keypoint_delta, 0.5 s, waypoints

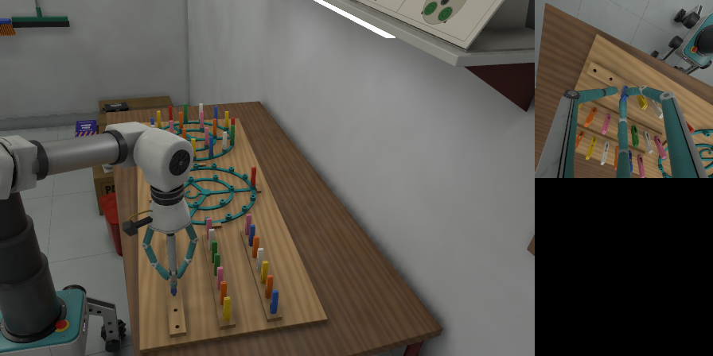R -150 683 663, 0 100 0, -24 0 97, 16, tips 0 -20 199, 11 4 199, -10 4 199. Base. Camera 769, 4 54 84, 100 -7 0

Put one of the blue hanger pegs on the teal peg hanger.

R509417554496499512502499484t500500500i493499498m507499498 B500500500
